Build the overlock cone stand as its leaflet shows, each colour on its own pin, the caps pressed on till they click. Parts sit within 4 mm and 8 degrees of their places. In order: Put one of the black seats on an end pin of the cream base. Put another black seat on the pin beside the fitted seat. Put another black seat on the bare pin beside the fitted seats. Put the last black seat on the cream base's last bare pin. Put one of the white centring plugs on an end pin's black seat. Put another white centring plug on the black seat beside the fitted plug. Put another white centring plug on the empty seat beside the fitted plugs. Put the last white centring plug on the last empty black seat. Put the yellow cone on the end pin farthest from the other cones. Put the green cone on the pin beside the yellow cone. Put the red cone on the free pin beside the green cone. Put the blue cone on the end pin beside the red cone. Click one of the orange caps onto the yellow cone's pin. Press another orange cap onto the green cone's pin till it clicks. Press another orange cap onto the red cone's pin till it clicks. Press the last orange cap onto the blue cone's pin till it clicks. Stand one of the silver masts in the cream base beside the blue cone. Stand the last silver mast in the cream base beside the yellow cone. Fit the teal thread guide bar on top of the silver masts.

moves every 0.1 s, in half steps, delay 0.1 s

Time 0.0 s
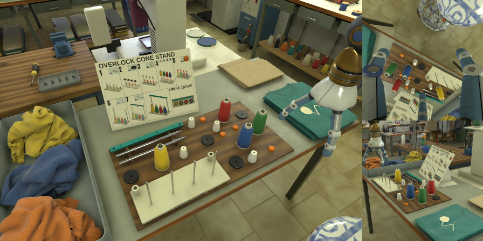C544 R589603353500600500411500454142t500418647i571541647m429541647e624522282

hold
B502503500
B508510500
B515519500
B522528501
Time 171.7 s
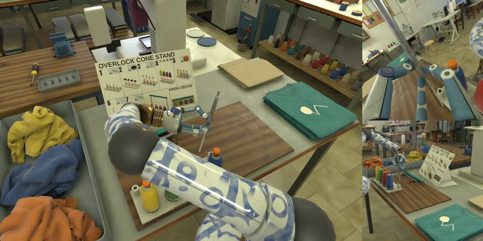C544 R524629380599515492483582446022t500476647i507505646m477509647e480579316

R530482494498510476500
R518488497497504486500e494520502
hold
R498500500500500498500
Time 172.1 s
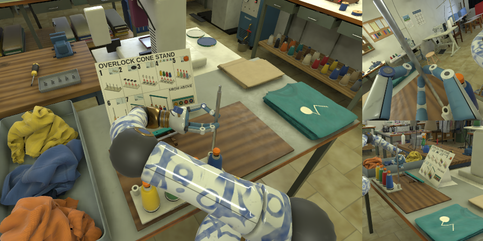C544 R529625379599500486492583445022t500476647i507505646m477509647e479584318

R500500500
hold
R500502498500500502500
R500506498498500504500
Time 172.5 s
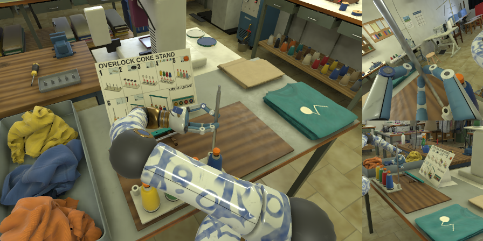C544 R529625379599500486493583445022t500476647i507505646m477509647e479585318

R500514498498500504500
R500518498
R498516498500500502500
R498510498
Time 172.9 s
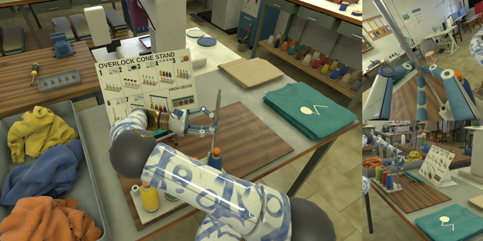C544 R529628378599502486491583445022t500476647i507505646m477509647e479585318

R500510500
R500514500
R500516500
R502514500
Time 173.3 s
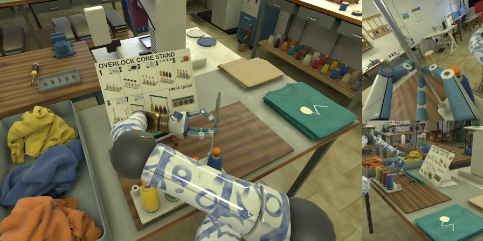C544 R528631378599502486490583445022t500476647i507505646m477509647e479586319

hold
hold
hold
R500512500
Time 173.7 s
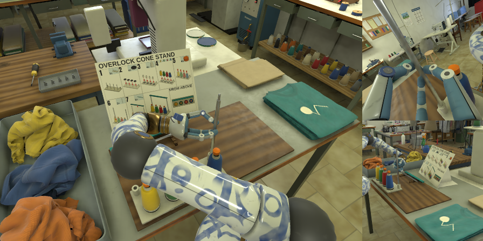C544 R528632378599503486490583445022t500476647i507505646m477509647e479588319

R500524500
R500528500
R500526500
R500520500
